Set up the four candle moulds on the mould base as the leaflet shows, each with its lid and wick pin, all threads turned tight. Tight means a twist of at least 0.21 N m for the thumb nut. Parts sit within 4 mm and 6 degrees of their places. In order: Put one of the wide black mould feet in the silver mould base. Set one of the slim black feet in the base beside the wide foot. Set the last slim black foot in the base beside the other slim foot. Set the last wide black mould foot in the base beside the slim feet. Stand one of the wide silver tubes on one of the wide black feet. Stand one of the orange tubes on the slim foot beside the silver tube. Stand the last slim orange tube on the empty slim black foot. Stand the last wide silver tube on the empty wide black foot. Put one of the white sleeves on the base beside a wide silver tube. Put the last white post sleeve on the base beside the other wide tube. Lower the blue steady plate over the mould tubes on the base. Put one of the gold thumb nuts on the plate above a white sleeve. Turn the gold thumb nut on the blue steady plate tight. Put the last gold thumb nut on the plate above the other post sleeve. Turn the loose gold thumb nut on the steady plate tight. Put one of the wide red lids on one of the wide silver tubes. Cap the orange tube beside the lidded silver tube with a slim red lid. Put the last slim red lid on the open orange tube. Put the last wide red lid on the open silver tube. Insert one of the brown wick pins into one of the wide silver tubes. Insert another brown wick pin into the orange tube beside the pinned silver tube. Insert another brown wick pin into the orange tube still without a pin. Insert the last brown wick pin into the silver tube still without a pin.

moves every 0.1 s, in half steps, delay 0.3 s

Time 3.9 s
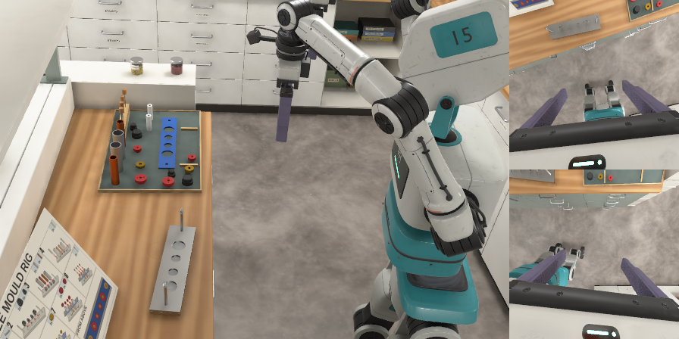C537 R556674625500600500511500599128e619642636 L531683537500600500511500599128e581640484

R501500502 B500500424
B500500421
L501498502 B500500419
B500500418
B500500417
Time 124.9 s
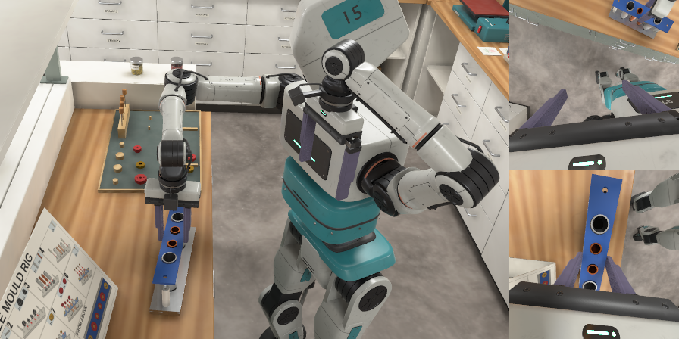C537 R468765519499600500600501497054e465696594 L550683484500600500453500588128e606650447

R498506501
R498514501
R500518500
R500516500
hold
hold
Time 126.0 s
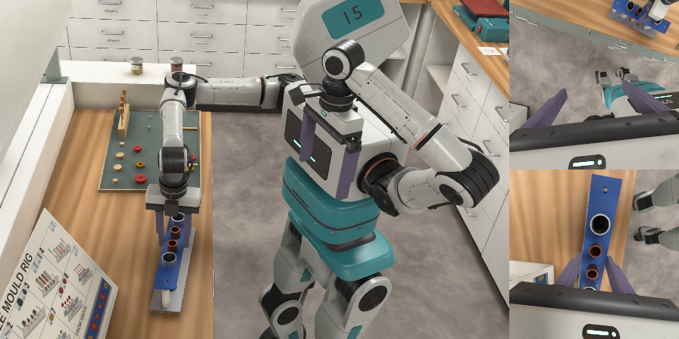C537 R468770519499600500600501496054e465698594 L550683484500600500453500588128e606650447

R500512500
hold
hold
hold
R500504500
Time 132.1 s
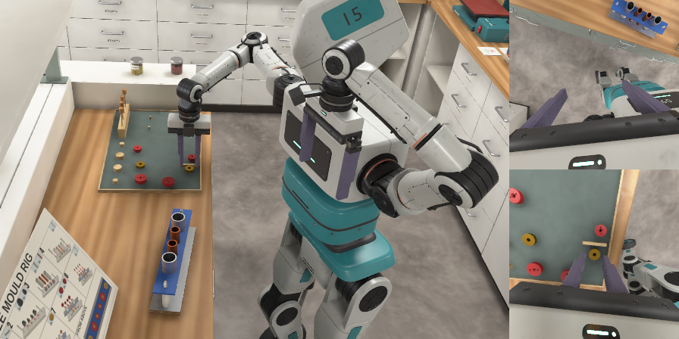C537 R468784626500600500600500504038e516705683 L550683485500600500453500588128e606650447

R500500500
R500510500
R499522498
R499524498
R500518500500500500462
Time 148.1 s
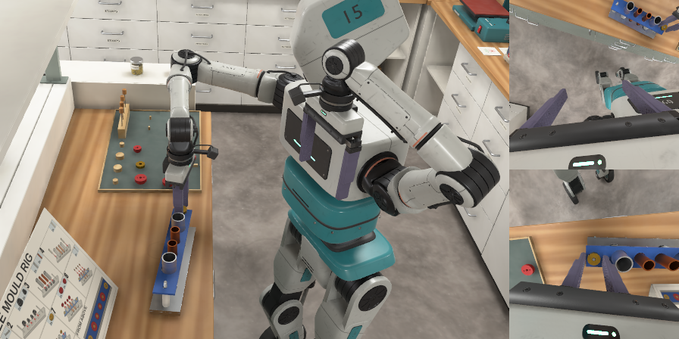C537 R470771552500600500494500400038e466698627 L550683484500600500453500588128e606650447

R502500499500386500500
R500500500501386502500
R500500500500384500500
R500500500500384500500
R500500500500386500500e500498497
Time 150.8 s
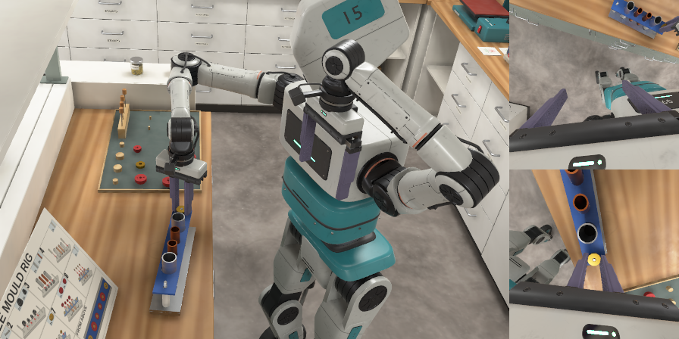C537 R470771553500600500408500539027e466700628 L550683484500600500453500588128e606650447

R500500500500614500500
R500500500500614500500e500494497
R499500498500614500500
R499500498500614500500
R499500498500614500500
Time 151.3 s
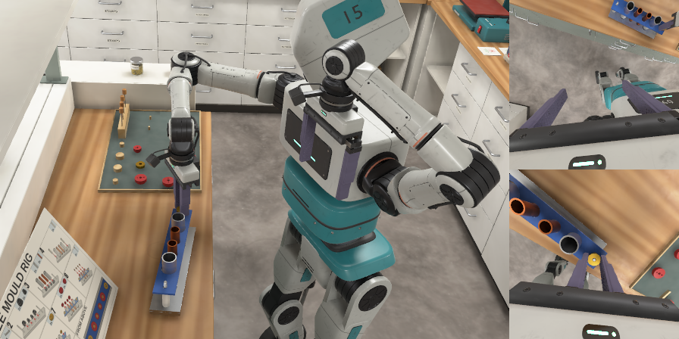C537 R470771553500600500462500593027e466700628 L550683484500600500453500588128e606650447

R499500498500614500500
R499500498500614500500e500492500
R499500498500614500500
R499500498500614500500
R499500498500614500500
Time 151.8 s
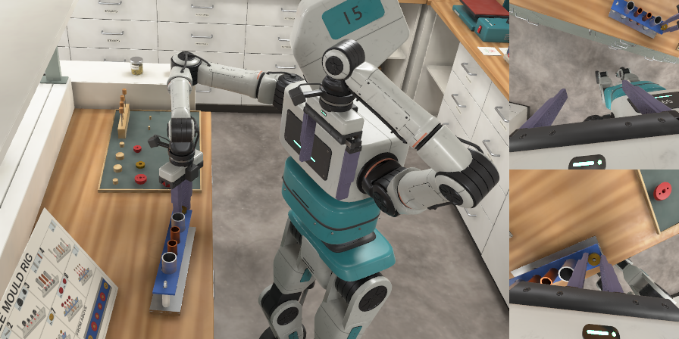C537 R470771552500600500564500577027e466700627 L550683484500600500453500588128e606650447

R499500498500614500500
R499500498500614500500
R500500500500614500500e500496500
R500500500500614500500
R500500500500614500500
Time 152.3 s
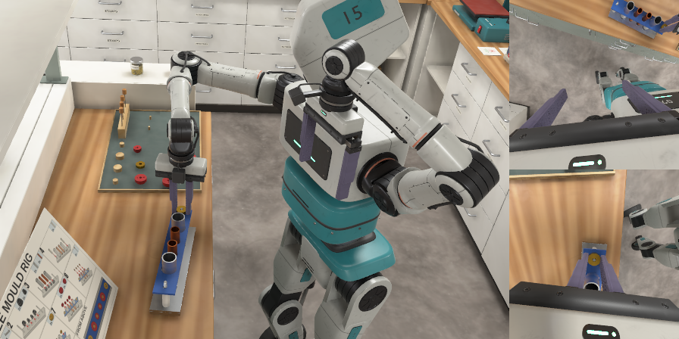C537 R470771552500600500598500480027e465699627 L550683485500600500453500588128e606650447

R500500500500614500500e501494504
R500500500500614500500
R500500500500614500500
R500500500500614500500
R500500500500614500500
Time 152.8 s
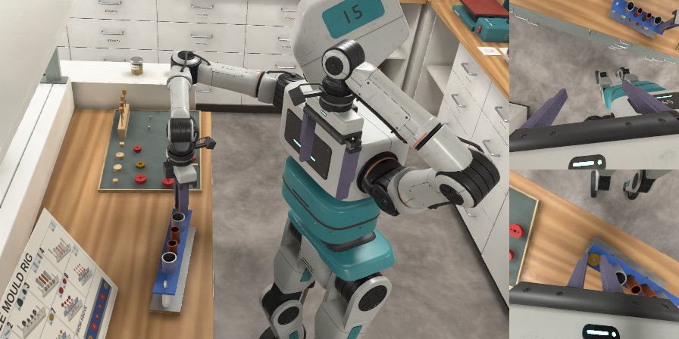C537 R470771552500600500528500404027e466698627 L550683484500600500453500588128e606650447

R500500500500612500500e500494497
R500500500500600500500
R500500500500580500500
R500500500500546500500
R500500500500516500500
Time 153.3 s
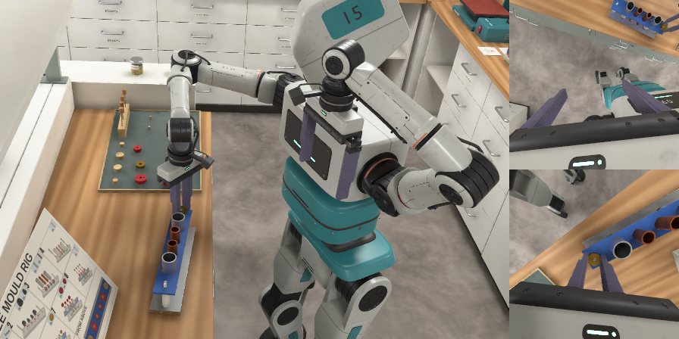C537 R470771553500600500429500430027e466698627 L550683485500600500453500588128e606650447

hold
hold
R500500500500500500511
hold
hold
hold
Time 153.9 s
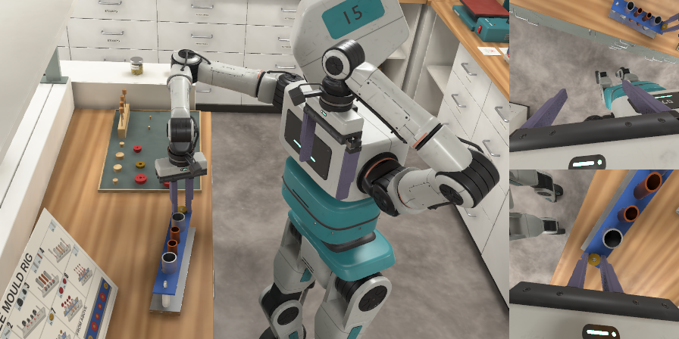C537 R470771553500600500408500462027e466698628 L550683484500600500453500588128e606650447

hold
hold
R500500500500474500500
R500500500500428500500
R499500498500396500500e500496500
R499500498500386500500
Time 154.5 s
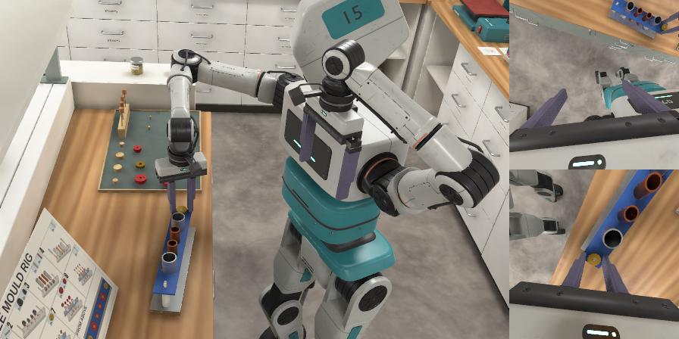C537 R470771553500600500409500460038e466698628 L550683484500600500453500588128e606650447

R500500500500384500500
R500500500500384500500
R500500500500386500500
R499500498500386500500e500498503
R499500498498384501500
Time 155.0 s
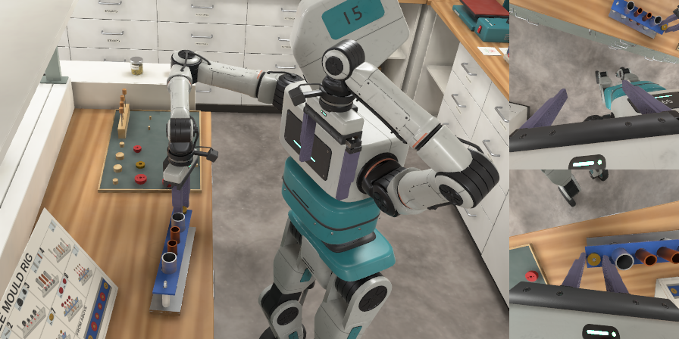C537 R470771553500600500484500401038e466698627 L550683484500600500453500588128e606650447

R502500499498384501500
R503500500500386500500
R500500500500386500500e500500500
R500500500500386500500
R500500500500386500500
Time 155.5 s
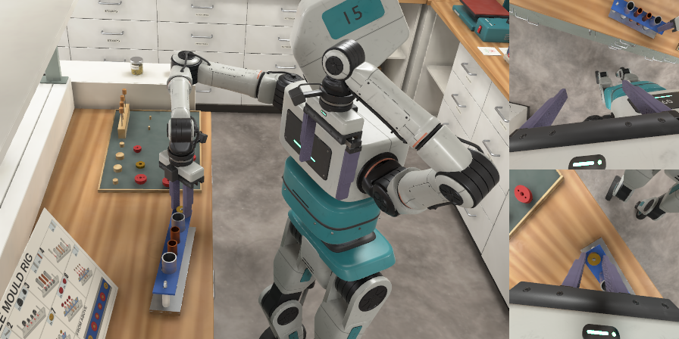C537 R470771552500600500580500440038e466699627 L550683484500600500453500588128e606650447

R501500502500384500500
R500500500500384500500e500494497
R502500499500386500500
R500500500500386500500
R501500502500384500500
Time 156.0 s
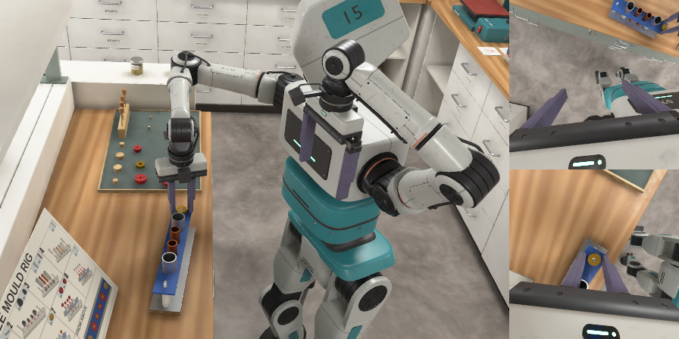C537 R470771552500600500590500544038e466700628 L550683484500600500453500588128e606650447

R501500502501384502500
R500500500501386502500e500498503
R500500500500386500500
R500500500500384500500
R498500501500384500500
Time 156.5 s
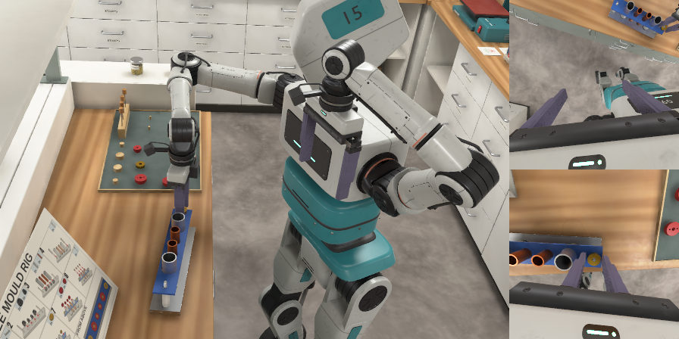C537 R470771553499600500503500600038e466700627 L550683485500600500453500588128e606650447

R498500501500396500500e500496497
R500500500500416500500
R500500500500446500481
R500502500501476502500
R500500500
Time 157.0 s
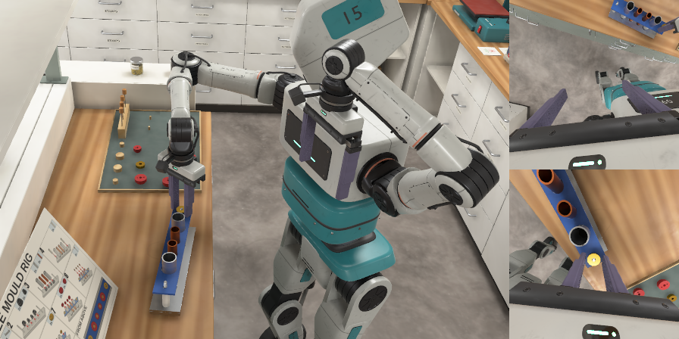C537 R470771553500600500416500554038e466700628 L550683485500600500453500588128e606650447

R500500500500500500500
hold
hold
hold
hold
R500500500500548500500
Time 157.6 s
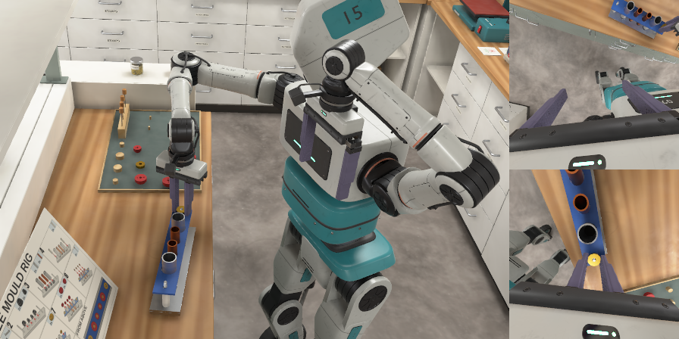C537 R470771553500600500408500538027e466700628 L550683484500600500453500588128e606650447

R500500500500596500500
R500500500500612500500
R502500499500614500500e500494503
R502500499500614500500
R502500499500614500500
R502500499500614500500
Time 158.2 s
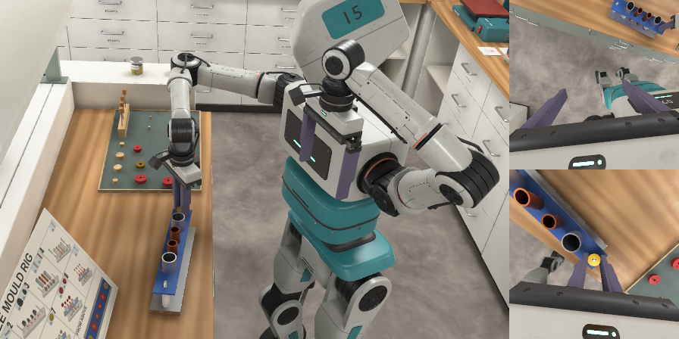C537 R470771553499600500452500588027e465700627 L550683484500600500453500588128e606650447

R502500499500614500500e500494500
R502500499498614501500
R500500497498614501500
R500500497498614501500
R499500498498614501500
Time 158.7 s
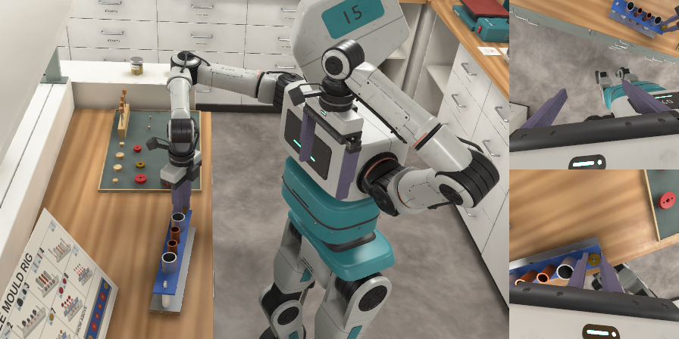C537 R470771553500600500555500583027e465699627 L550683484500600500453500588128e606650447

R499500498498614501500e501494504
R499500498498614501500
R499500498498614501500
R499500498498614501500
R499500498498614501500e501496504
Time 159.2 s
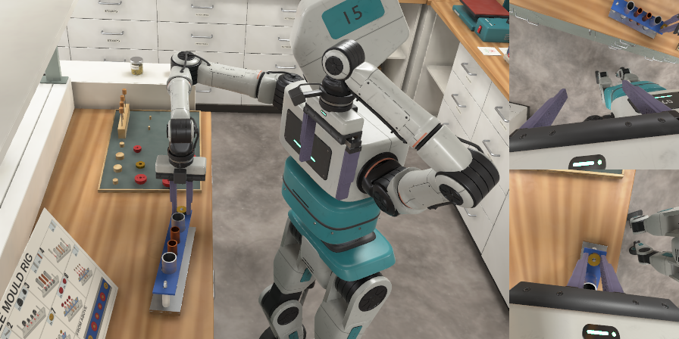C537 R470771553500600500600500490027e465699627 L550683484500600500453500588128e606650447

R499500498498614501500
R499500498500614500500
R497500500500614500500
R498500501500614500500e501492502
R498500501501614502500
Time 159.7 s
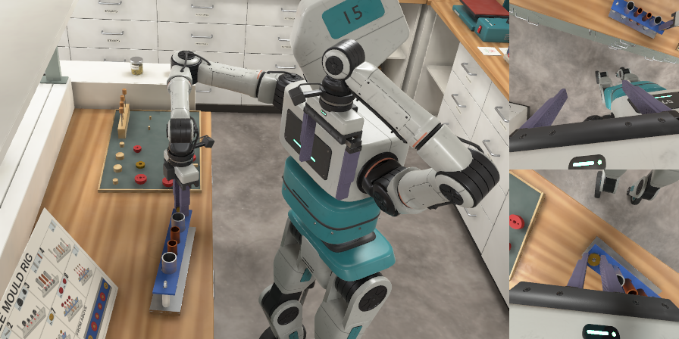C537 R470771553500600500538500408027e466699627 L550683485500600500453500588128e606650447

R498500501501614502500
R498500501500612500500
R498500501500600500500
R500500500500582500500
R500500500500548500500
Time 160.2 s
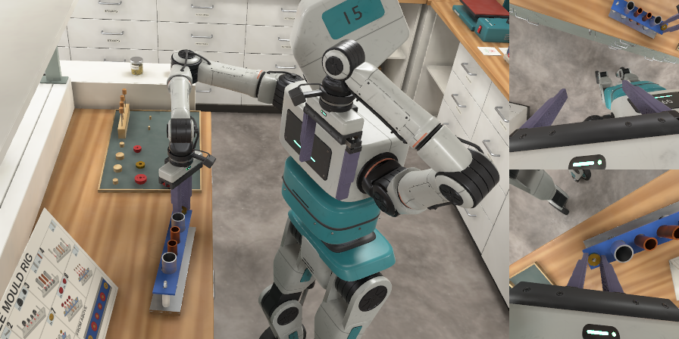C537 R470771553500600500437500423027e466698627 L550683484500600500453500588128e606650447

hold
hold
hold
R498500501500500500511
hold
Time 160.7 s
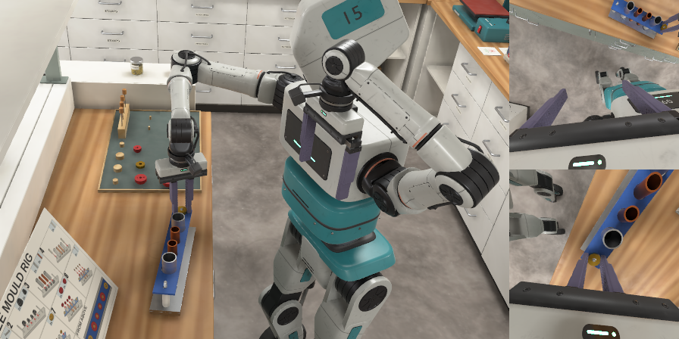C537 R470771553500600500408500462027e466698628 L550683484500600500453500588128e606650447

hold
R500500500
R502500499500476500500
R502500499500432500500e500494500
R500500500500402500500
R500500500500394500500
R500500500500394500500
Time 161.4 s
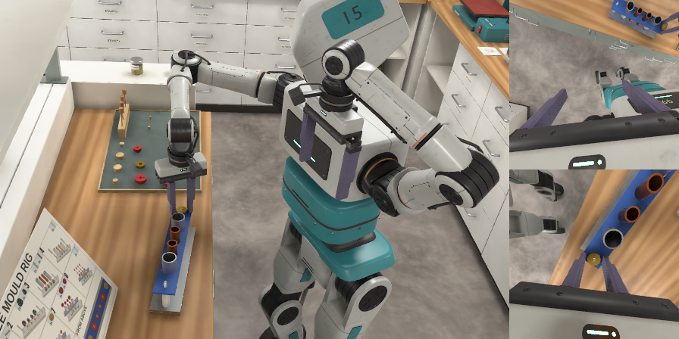C537 R470771553500600500410500455038e466698628 L550683484500600500453500588128e606650447

R499500498500394500500
R499500498500394500500e500496500
R500500500500394500500
R500498500500394500500
R500500500500394500500
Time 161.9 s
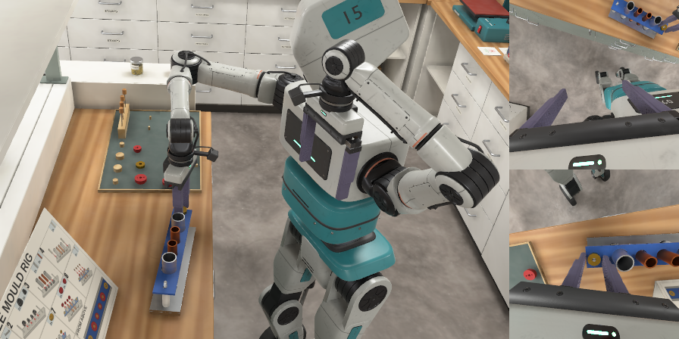C537 R470771552500600500486500401038e466699627 L550683484500600500453500588128e606650447

R500500500498392501500
R502500499500392500500e500498503
R502500499500394500500
R500500500500394500500
R500500500500394500500
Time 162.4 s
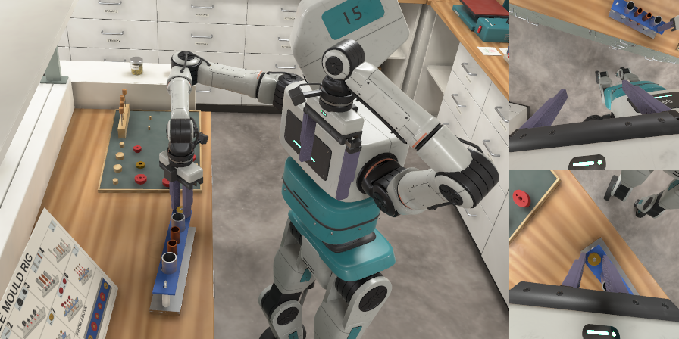C537 R470771552500600500577500436038e466699627 L550683484500600500453500588128e606650447

R500500500500394500500e500500500
R502500499500394500500
R502500499500394500500
R501500502500392500500
R501500502500392500500e501496504
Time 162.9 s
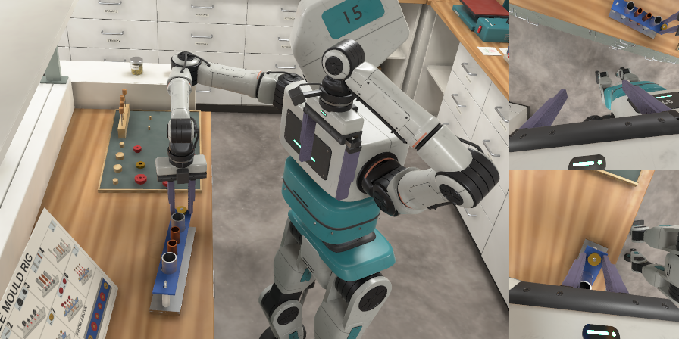C537 R470771552500600500595500531038e466699627 L550683484500600500453500588128e606650447

R500500500500394500500
R500500500500394500500
R500500503500402500500
R500500503500420500500
R500500500501446502481
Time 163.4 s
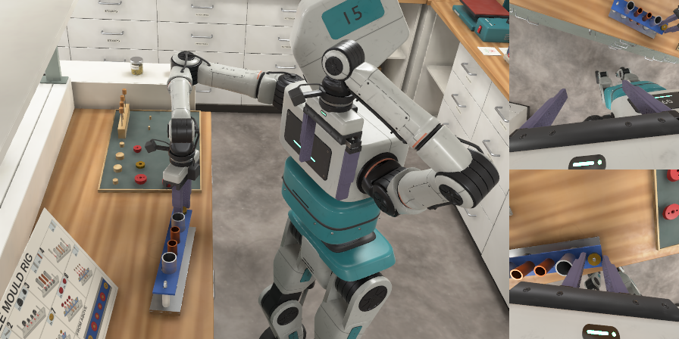C537 R470771552500600500523500597038e466699627 L550683484500600500453500588128e606650447

R499500498501476502500
R500500500500494500500
hold
hold
hold
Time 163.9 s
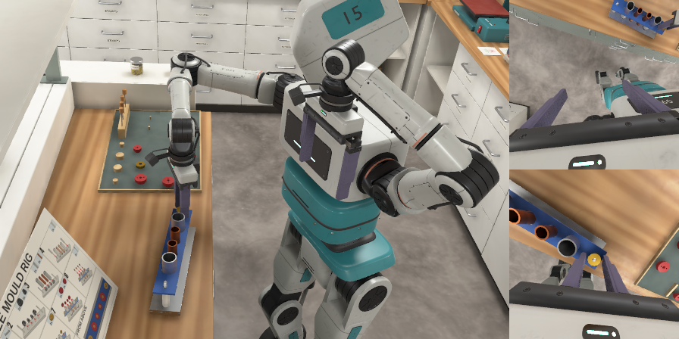C537 R470771553499600500462500592038e466700627 L550683484500600500453500588128e606650447

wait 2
R500500500500546500500e500492500
R502500499500590500490
R502500499500606500500
R502500499500606500500
R502500499500606500500
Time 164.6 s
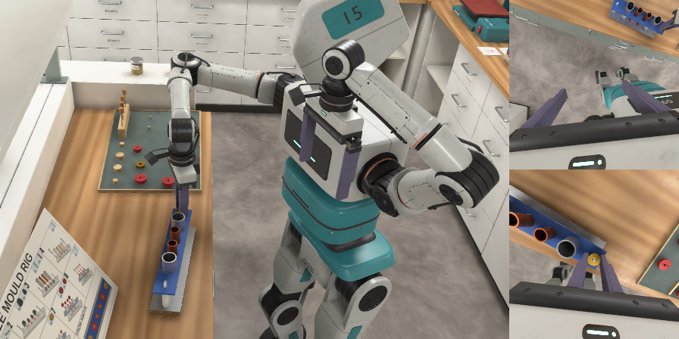C537 R470771553500600500475500597027e466700628 L550683484500600500453500588128e606650447

R500500497500606500500e500494503
R499500498500606500500
R499500498500606500500
R499500498500608500500
R499500498498608501500
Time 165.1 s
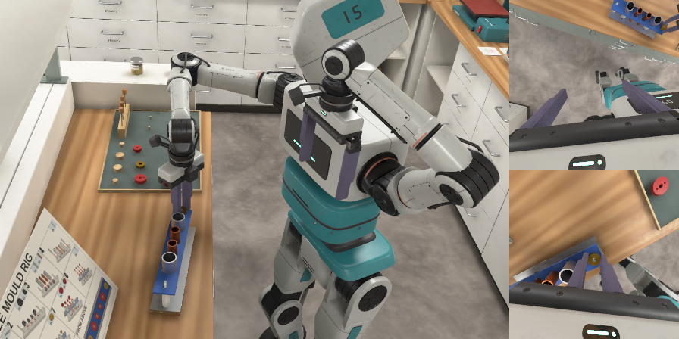C537 R470771552500600500568500573027e465699627 L550683485500600500453500588128e606650447

R499500498498606501500e501494504
R499500498500606500500
R499500498500606500500
R499500498498606501500
R499500498498608501500e501496504
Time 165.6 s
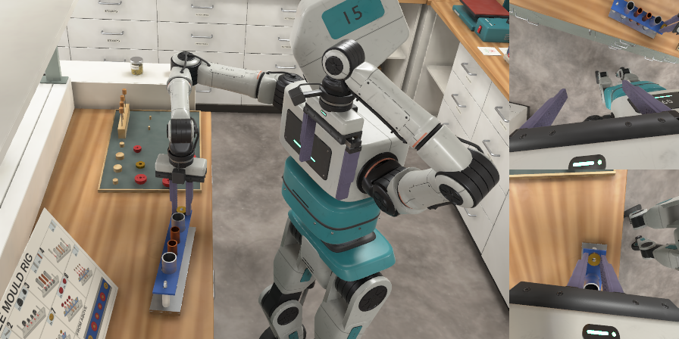C537 R470771552500600500598500481027e465699627 L550683485500600500453500588128e606650447

R499500498500608500500
R499500498500606500500
R500500500500606500500
R500500500500606500500e501494504
R500500500500602500500
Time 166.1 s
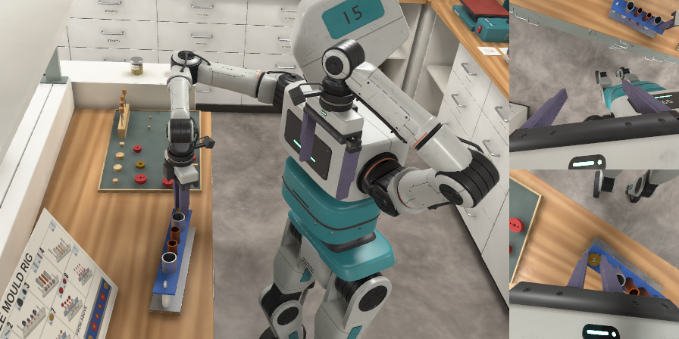C537 R470771553500600500535500406027e466699627 L550683485500600500453500588128e606650447

R500500500500584500500
R500500500500562500500
R500500500500536500500
hold
hold
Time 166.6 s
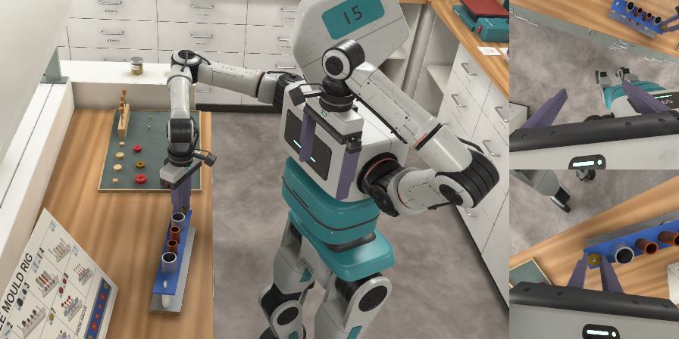C537 R470771553500600500447500415027e466698627 L550683484500600500453500588128e606650447

R498500501500504500516
hold
hold
hold
hold
hold
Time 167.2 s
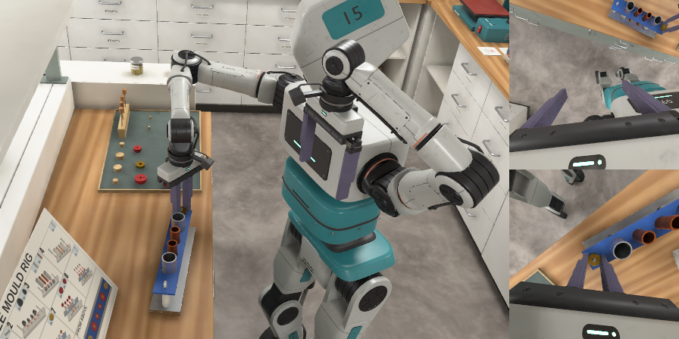C537 R470771553500600500435500424027e466698628 L550683484500600500453500588128e606650447

hold
hold
R498478504500494500500
R493456511500486500500
R482456535500474500500
R469468560500460500500
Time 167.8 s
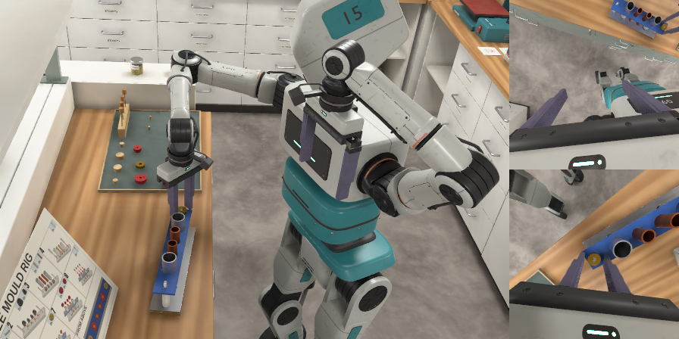C537 R470771553500600500434500425043e466698628 L550683484500600500453500588128e606650447

R458484579500444500500
R451498590500432500500
R451510593501426502500e540506576
R452514591501422502500
R453516588501418502500
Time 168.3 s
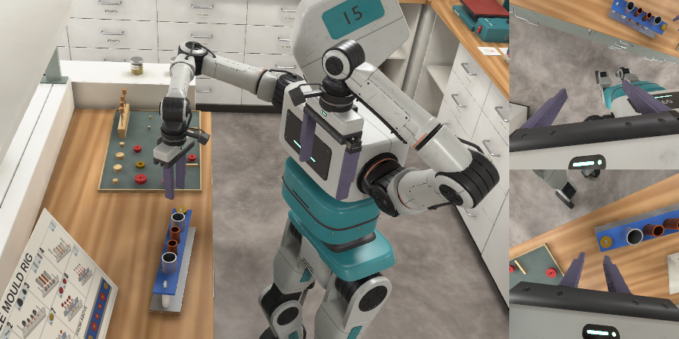C537 R462762567500600499467499406043e472697644 L550683485500600500453500588128e606650447

R454520587503418500500
R455520584500418500500
R455520584500418500500
R453524586501418502500
R451526587501418502500
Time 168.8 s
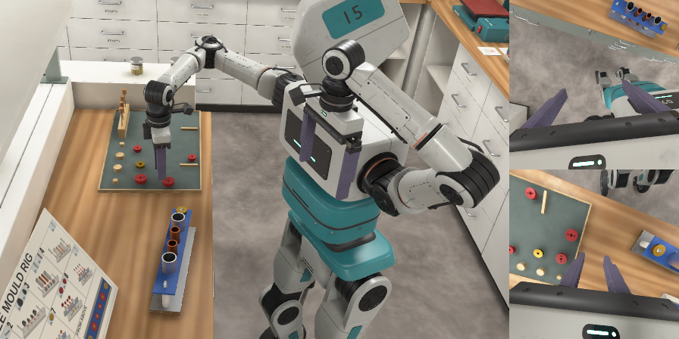C537 R450766590500600500533500406043e481700658 L550683484500600500453500588128e606650447

R453532588501420502500
R454536587501426502500
R460542578501438502500
R466546563500450500500
R477542541501466502500
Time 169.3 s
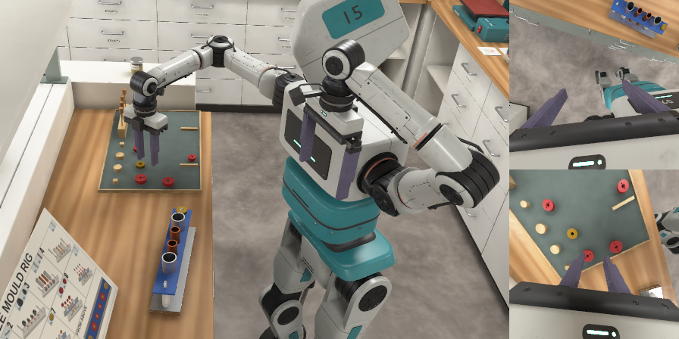C537 R436773613500600500589500455043e489703667 L550683484500600500453500588128e606650447

R488534520501478502500
R495520507
hold
hold
hold
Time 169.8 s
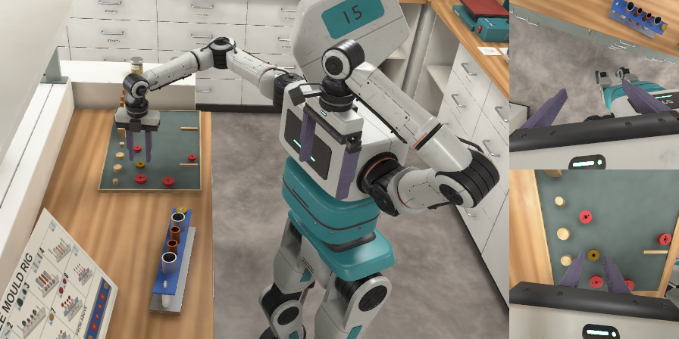C537 R428784628500600500600500495043e491705668 L550683485500600500453500588128e606650447

R500512500
R500524500
R500524500
R500516500500500500460
R500510500500500500460
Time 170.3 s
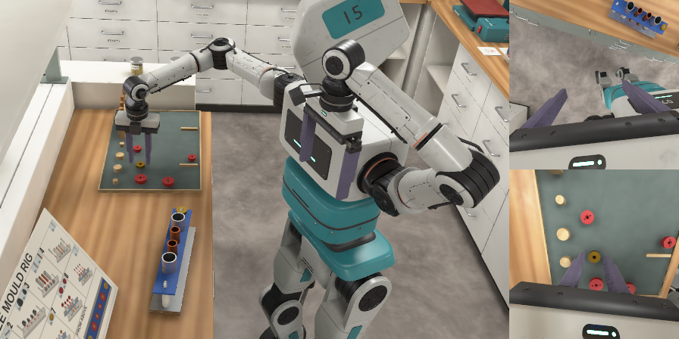C537 R428787628500600500600500496043e491705668 L550683484500600500453500588128e606650447

R500506500500500500460
hold
R500500500500500500460
R500500500500500500490
R500500500500500500490
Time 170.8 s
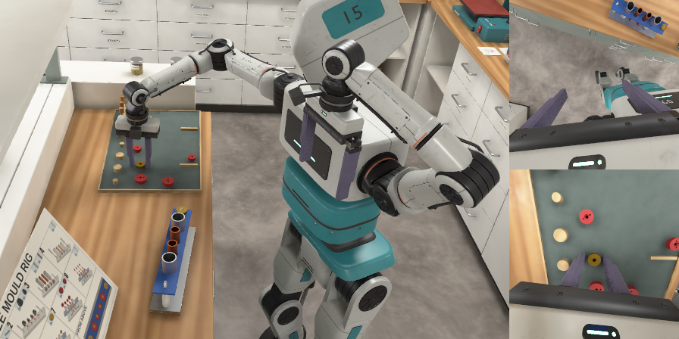C537 R428791628500600500600500496031e490706667 L550683484500600500453500588128e606650447

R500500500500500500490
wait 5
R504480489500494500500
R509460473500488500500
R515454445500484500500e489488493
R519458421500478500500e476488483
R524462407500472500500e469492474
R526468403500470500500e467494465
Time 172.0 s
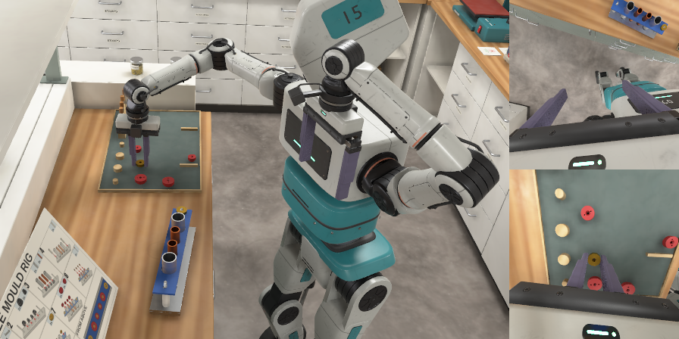C537 R429786626500600500600500500028e490705668 L550683485500600500453500588128e606650447

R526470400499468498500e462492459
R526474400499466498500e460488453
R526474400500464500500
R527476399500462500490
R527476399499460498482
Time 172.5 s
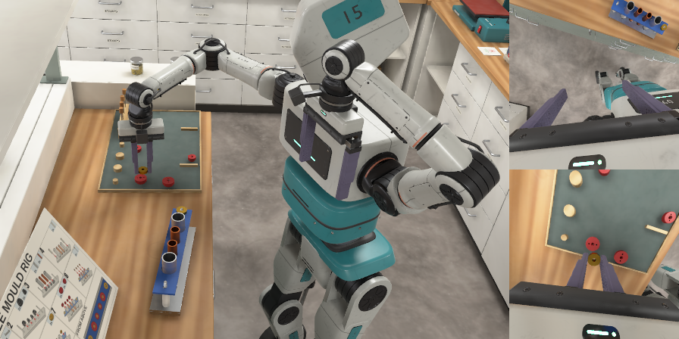C537 R436776601499600500597500526028e482702660 L550683484500600500453500588128e606650447

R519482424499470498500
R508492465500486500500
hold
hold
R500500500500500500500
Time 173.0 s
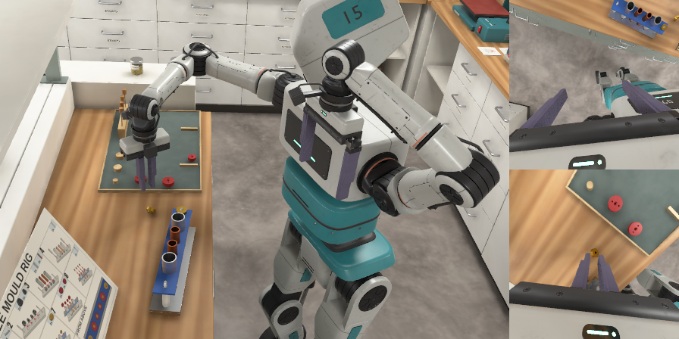C537 R443770575500600501582500557018e472700644 L550683484500600500453500588128e606650447

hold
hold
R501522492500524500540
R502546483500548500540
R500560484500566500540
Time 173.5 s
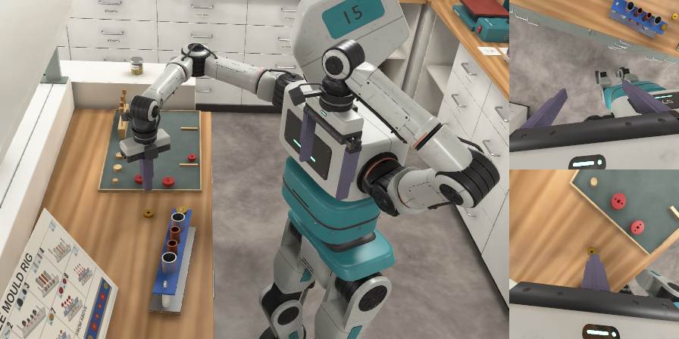C537 R443770574500600501581500558000e471700643 L550683484500600500453500588128e606650447

R500562490498574501540
R502554496498562501540
R502542499498542501520
R500522500498522501500
hold
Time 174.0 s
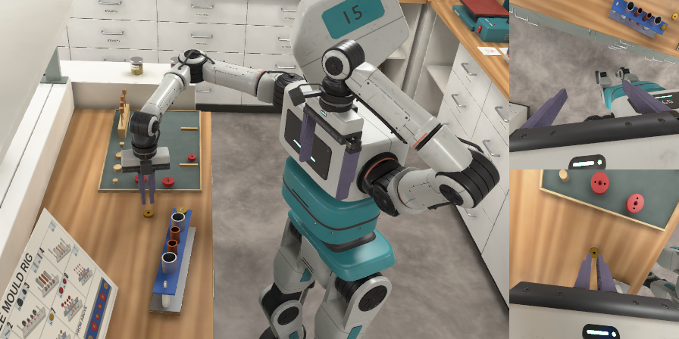C537 R443782571500600501599500516023e470704640 L550683484500600500453500588128e606650447

hold
R500500500
R500502500
R500512500
R498524501
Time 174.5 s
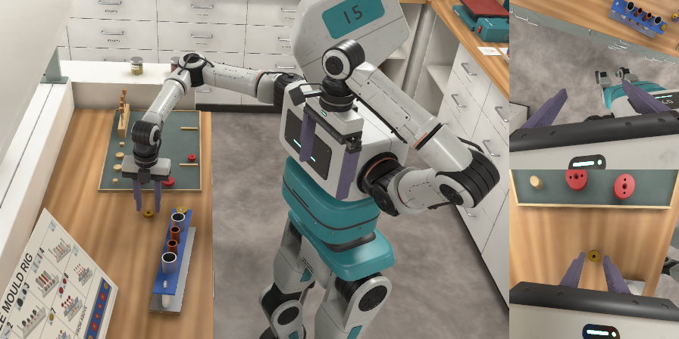C537 R443787571499600500600501496043e470706640 L550683484500600500453500588128e606650447

R500524500
R500518500500498500460
R499510498500500500460
R500506500500500500460
R500502500500500500469
